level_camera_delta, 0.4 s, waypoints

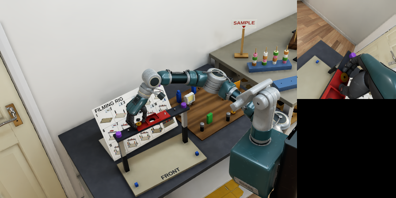R -157 1033 1076, 0 100 1, -84 1 -54, 31, tips 15 24 124, 24 70 125, 7 70 125, -9 40 65, -22 40 59. Base. Camera 2085, -7 64 77, 99 11 0

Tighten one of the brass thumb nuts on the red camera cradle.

R499501499500413500501t499499500i500500500m500500500r500500500l500500500 B501500500
